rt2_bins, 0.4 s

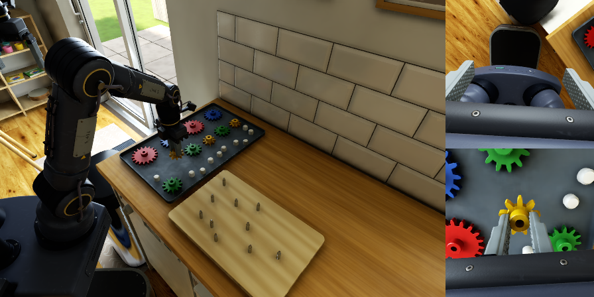R 323 -437 983, 0 0 -100, -71 -71 0, 23. L 377 -16 1287, 0 0 -100, 0 -100 0, 110. Base. Camera -381 -611 1627, 74 1 -67, -1 -100 -2

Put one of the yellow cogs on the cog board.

0 125 127 133 128 128 128 255 128 128 128 128 128 128 0 128 128 128
